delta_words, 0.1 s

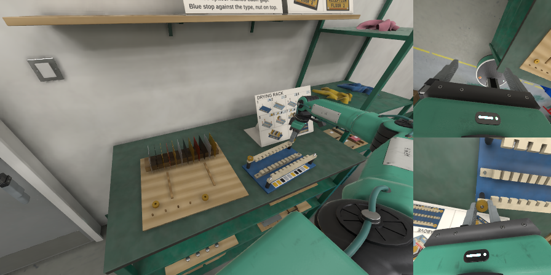R 474 544 680, -1 100 0, -70 -1 -71, 27. L -508 367 186, 0 100 0, 85 0 53, 110. Base. Head -32 38. Camera 630, 0 62 78, 100 0 0

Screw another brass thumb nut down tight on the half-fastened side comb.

R right 1 cw 12 open 15 L right 0 tipaway 0 B500500500
